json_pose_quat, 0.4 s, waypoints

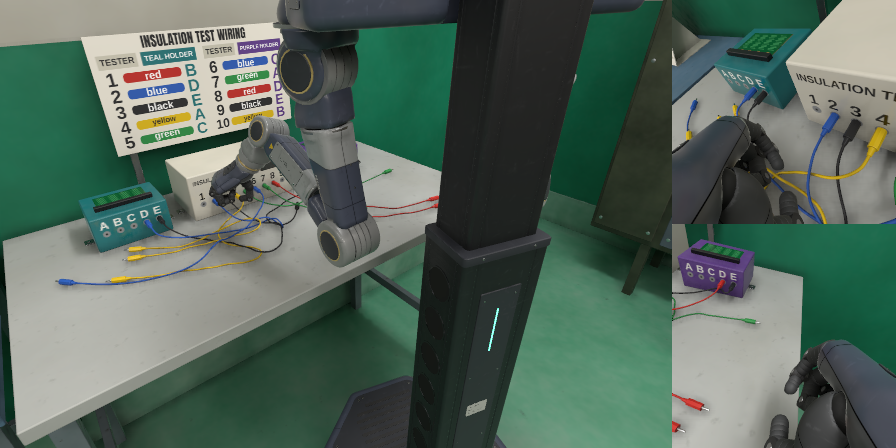R 326 -337 154, -4 40 -91, 100 9 0, 12, tips 17 28 106, 17 66 108, 6 43 74, -10 40 66, -21 39 59. L 383 352 79, 25 -7 -97, -28 -96 0, 12, tips 17 -28 107, 17 -66 108, 6 -43 74, -10 -40 66, -21 -39 60. Base. Camera -565 412 532, 82 -28 -50, -34 -94 -3
{"right": {"position": [0.326, -0.337, 0.154], "rotation": [0.153, -0.660, -0.722, -0.140], "gripper": 0.012, "thumb": [0.017, 0.028, 0.106], "index": [0.017, 0.066, 0.108], "middle": [0.006, 0.043, 0.074], "ring": [-0.010, 0.040, 0.066], "little": [-0.021, 0.039, 0.059]}, "left": {"position": [0.383, 0.352, 0.079], "rotation": [0.018, 0.982, -0.141, 0.128], "gripper": 0.012, "thumb": [0.017, -0.028, 0.107], "index": [0.017, -0.066, 0.108], "middle": [0.006, -0.043, 0.074], "ring": [-0.010, -0.040, 0.066], "little": [-0.021, -0.039, 0.060]}, "base": [0.000, 0.000, 0.000]}

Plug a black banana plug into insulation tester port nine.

{"right": {"rotation": [0.153, -0.660, -0.723, -0.139], "middle": [0.006, 0.044, 0.073]}, "left": {"rotation": [0.018, 0.981, -0.141, 0.129]}, "base": [-0.049, -0.019, -0.208]}
